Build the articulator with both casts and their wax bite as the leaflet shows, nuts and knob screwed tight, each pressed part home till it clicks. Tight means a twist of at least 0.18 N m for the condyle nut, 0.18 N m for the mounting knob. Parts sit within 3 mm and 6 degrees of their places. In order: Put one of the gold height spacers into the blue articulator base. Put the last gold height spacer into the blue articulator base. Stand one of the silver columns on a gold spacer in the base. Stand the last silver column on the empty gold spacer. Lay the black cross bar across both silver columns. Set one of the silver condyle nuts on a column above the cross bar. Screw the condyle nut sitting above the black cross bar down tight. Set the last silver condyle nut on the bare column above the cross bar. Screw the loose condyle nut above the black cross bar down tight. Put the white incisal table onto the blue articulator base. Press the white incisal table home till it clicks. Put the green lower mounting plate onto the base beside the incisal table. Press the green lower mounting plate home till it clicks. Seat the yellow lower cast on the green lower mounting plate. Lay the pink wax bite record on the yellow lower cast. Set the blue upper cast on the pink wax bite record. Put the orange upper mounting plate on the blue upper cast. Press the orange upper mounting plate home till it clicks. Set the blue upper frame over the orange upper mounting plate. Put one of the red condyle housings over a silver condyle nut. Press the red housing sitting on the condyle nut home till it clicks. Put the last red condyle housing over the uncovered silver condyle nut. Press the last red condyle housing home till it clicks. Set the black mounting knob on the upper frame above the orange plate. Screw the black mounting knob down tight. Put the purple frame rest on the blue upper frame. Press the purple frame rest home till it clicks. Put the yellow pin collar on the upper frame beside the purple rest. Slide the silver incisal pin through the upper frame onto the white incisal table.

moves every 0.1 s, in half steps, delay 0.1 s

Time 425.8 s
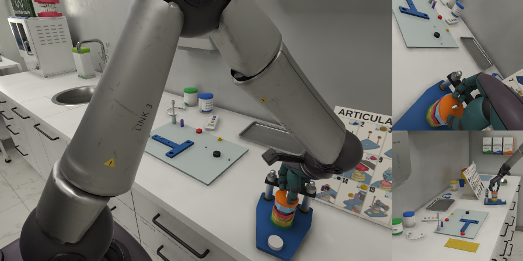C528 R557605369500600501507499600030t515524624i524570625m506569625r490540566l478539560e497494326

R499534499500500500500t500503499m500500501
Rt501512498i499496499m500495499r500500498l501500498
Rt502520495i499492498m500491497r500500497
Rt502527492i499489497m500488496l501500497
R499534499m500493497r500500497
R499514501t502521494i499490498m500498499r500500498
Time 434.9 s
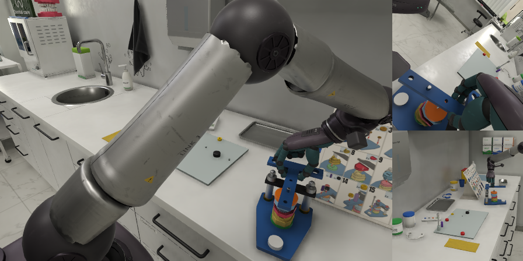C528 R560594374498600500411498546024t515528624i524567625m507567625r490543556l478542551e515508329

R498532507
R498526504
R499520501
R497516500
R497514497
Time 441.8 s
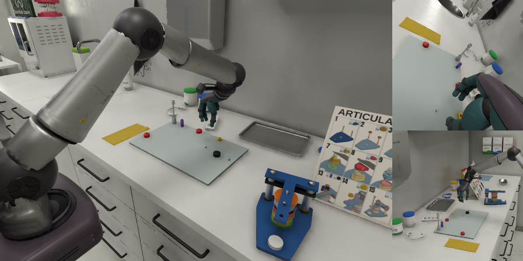C528 R508600467499600500458500591040t515519624i524574625m506574625r490540566l478539559e468514387

R464572658500554497500
R468580641501552499500
R473580617501546499500
R483562577503532497500
R491536541
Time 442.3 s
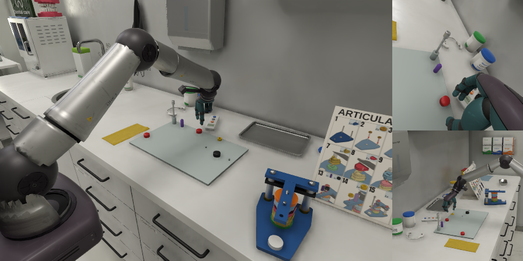C528 R502614495499600500490500600040t515519624i524574625m506574625r490540566l478539559e461526405

hold
hold
hold
hold
hold
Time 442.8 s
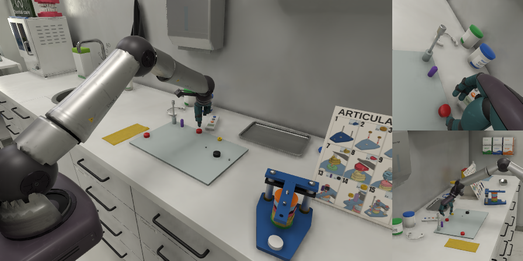C528 R501618499500600501495499600040t515519624i524574625m506574625r490540566l478539559e460527406

hold
R502498496
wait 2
R502530496499500501500
R500560497
R500570497
R500556497t500506500i500494500m500494500
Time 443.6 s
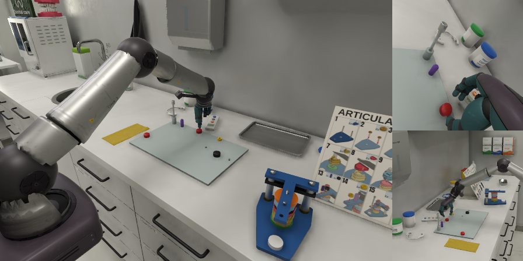C528 R501623499500600500495500600040t515519624i524574625m506574625r490540566l478539559e462531407

R500530497t500512500i500488500m500488500
Rt500509500i500491500m500491500
Rt500504499i499498499m500498499r500500499
Rt501506499i499498499m500499499r500500497l501501497
hold
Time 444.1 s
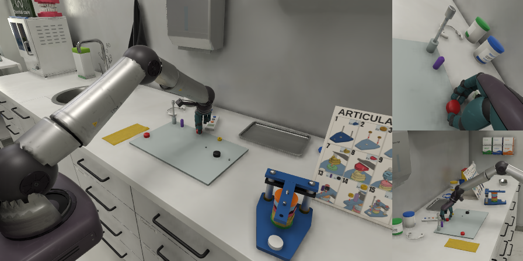C528 R502628499500600500495500600024t515527624i524566625m506566625r490540566l478539559e463533408

R502494496i500496499m500497499r500500497
R505468490500502500500r500500497l500500498
R511436479500506500500t500506498i499495499m500497499l500500498
R527406452500514500500r500500497l500501498
R546390422500520500500r500500497l501501498e482412449
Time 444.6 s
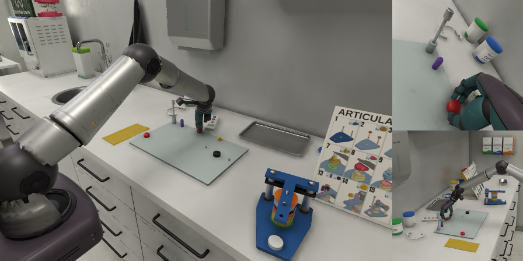C528 R502623497500600500497500600022t515528624i524566625m506565625r490540561l479540555e462527405

R564396395500524500500
R575408377500526500500i500496499r500501498l500501498
R583424365500526500500
R586436356500526500500
R589446354500526500500r500502499
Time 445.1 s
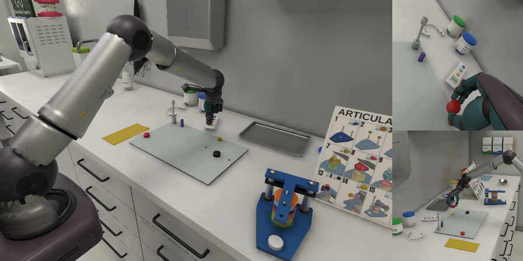C528 R515605477500600500513500599022t515528624i524565625m506565625r490541558l478541552e461511391

R590454351500526500500
R590460351499526501500e508464437
R590464351499526501500e509472441
R591470350499526501500e510478445
R592472351500526500500
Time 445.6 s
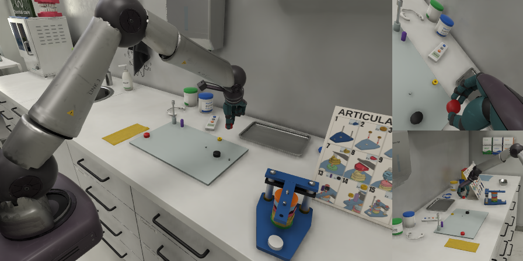C528 R533597449500600500530500595022t515528624i524565625m506565625r490543557l478541552e463503378

R593478348500526500500
R591480350500526500500
R593484348499526499500
R593486348499526499500
R593490348499526499500
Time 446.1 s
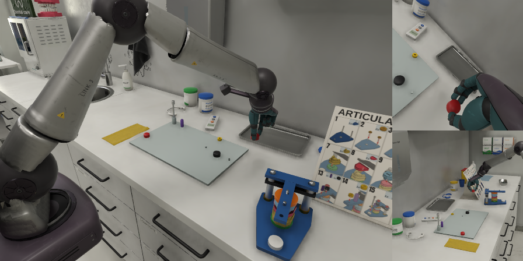C528 R551593420500600500546500589022t515528624i524565625m506565625r490543557l478541552e468502367

R590492348500526500500
R591496347500526500500e542526460
R590500351500526500500
R583506362500524500500
R574508378500522500500
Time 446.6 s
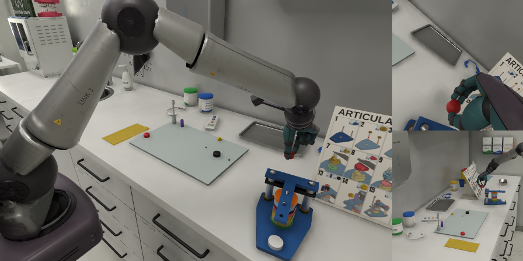C528 R569592391499600500561500579022t515528624i524565625m506565625r490543557l478541552e476507359

R549508414
hold
R510500481499504499500
R500498494
hold
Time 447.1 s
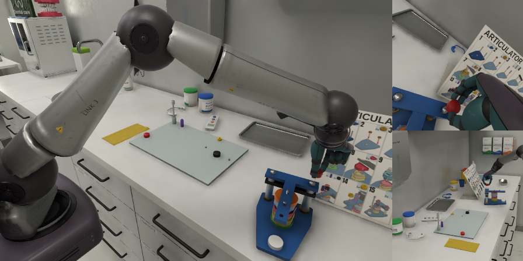C528 R578594378499600500567501574022t515528624i524565625m506565625r490543557l478541552e480510355

hold
R497498500
hold
R497498503
R496498504
hold
R496498501
hold
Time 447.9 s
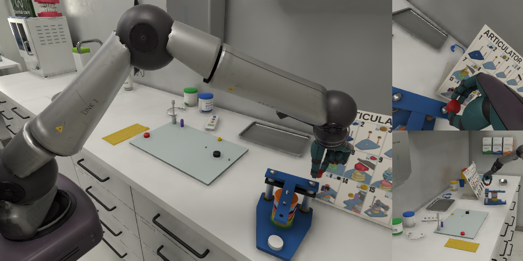C528 R578594378500600499568501574022t515528624i524565625m506565625r490543557l478541552e479510356

hold
R494516500504500502500
R493534498507500502500
R493542498
R495538497504500502500
R494526500
